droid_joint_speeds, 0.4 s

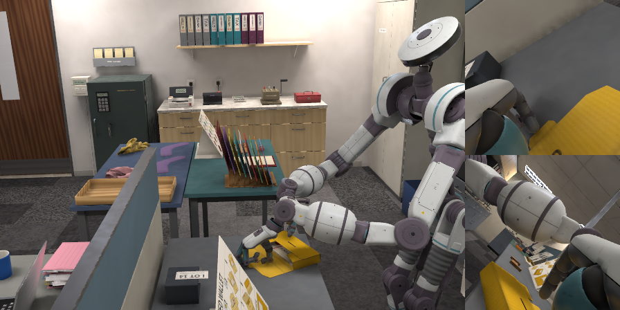R joints 36 35 -41 98 109 -37 -83, 622 16 871, 31 61 -73, 7 75 66, 16, tips 22 33 153, 23 84 155, 9 54 93. L joints 46 18 -32 83 12 -70 31, 804 128 801, -2 0 -100, -100 -2 2, 29, tips 24 -25 133, 24 -94 135, 9 -54 93. Torso joints 532. Base. Camera 1187 1667 1714, -19 -94 -28, -98 20 -3

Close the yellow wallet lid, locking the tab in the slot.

[0.00, 0.00, 0.00, 0.00, 0.00, 0.00, 0.00, 0.63, 0.000, 0.000, 0.000, 0.000, 0.000, 0.000, 0.000, 0.000, 0.000, -0.16, 0.05, 0.00, 0.19, -0.24, 0.25, 0.12, 0.79, 0.000, 0.000, 0.000, 0.000, 0.003, 0.000, 0.000, 0.000, 0.000, 0.000, 0.000, 0.000, 0.000]
